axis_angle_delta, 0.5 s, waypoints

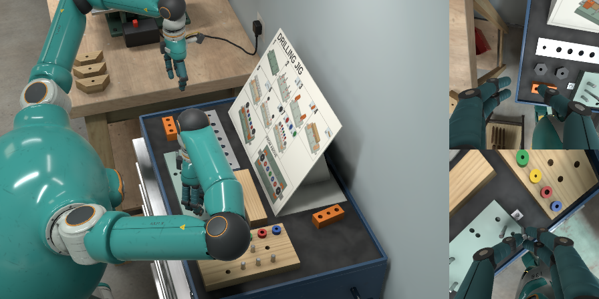R 336 -158 83, -3 -10 -99, -68 -72 9, 0, tips 0 -10 145, 12 10 147, -12 4 145. L 434 269 127, 1 1 -100, 0 -100 -1, 43, tips 0 31 145, 12 -29 147, -12 -29 147. Base. Camera 9 -1226 1313, 25 68 -69, 93 -36 -2

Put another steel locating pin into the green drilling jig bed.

right position: 0.4 14.2 -0.2; rotation: 0.03 0.01 1.00 21.6; thumb: 0.0 0.4 -0.1; index: 0.0 -0.6 -0.2; middle: 0.0 0.0 0.1
left position: 0.0 0.0 0.0; gripper: 4.3; thumb: 0.0 0.1 0.0; index: 0.0 0.0 0.0; middle: 0.0 0.0 0.0
base: 0.0 0.0 0.0
